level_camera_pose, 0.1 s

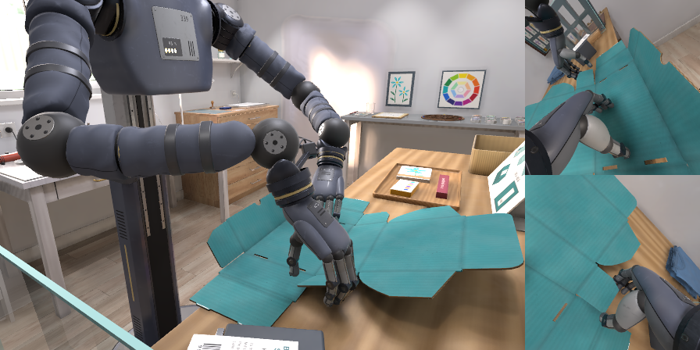R 77 305 435, -17 98 10, 84 20 -50, 54, tips 15 13 124, 21 83 125, 4 80 125, -13 81 122, -27 82 109. L 119 329 671, 0 100 -1, 34 1 94, 85, tips 15 3 125, 21 -95 126, 3 -100 125, -12 -99 122, -28 -100 105. Base. Camera 1195, 0 29 96, 100 2 0
R519576359483598510584520450054t500500500i500500500m500500500r500500500l500500500 L530582418500600499534501594085t500500500i500500500m500500500r500500500l500500500 B500500500

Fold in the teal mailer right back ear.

R518572364488599506589513456052i501497500r500499500 L530586419500600500535500594070t500487501i500505501m500506501
